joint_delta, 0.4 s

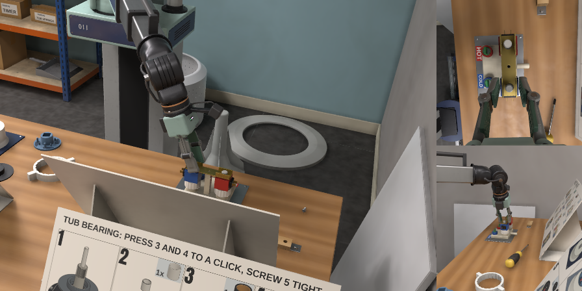R joints -35 85 116 116 19 -73 122, 616 480 100, 0 38 -93, 100 -1 0, 33. Torso joints 663. Base. Camera 1582 765 752, -83 -20 -51, -28 96 8

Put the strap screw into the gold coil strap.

R493526502502493474433500 B500500500
